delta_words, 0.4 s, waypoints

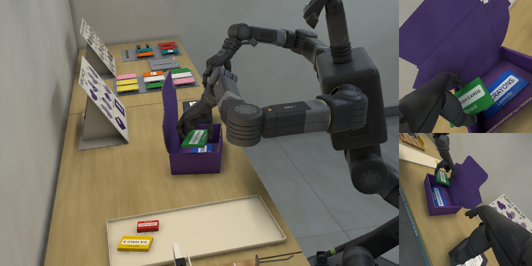R 21 660 2059, -13 98 -11, -75 -18 -64, 96, tips 15 -12 123, 23 104 125, 6 106 125, -10 40 66, -22 39 60. L -67 723 1718, 0 100 0, 98 0 -21, 70, tips 15 -5 124, 24 -90 125, 7 -90 125, -10 -42 56, -22 -42 51. Base. Camera 1643, -3 38 92, 100 8 0

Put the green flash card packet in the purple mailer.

R right 0t500501500i500502500m500500500r500500501l501500500 L right 9 down 5 away 81 ccw 8 close 15t501482499i499510500m500508499r500501501l501501501 B500500500
